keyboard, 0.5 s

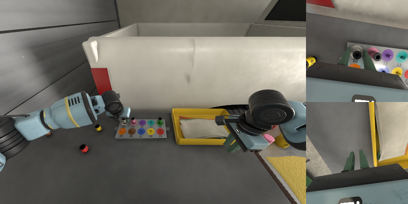R 295 386 192, 0 100 -1, 0 1 100, 15. L -173 476 401, 3 95 31, 100 0 -10, 36. Base. Head 0 40. Camera 514, 0 64 77, 100 0 0

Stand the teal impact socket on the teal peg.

L> a27 r44 w5 q2
